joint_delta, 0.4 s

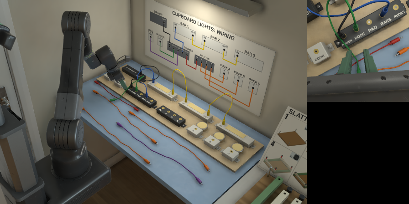R joints -39 51 86 -35 38 92, 593 261 92, 35 -17 -92, -43 -90 0, 24. Torso joints 503. Camera -469 -955 1233, 57 54 -61, 69 -72 1

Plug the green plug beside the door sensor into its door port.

R572542313915737109497
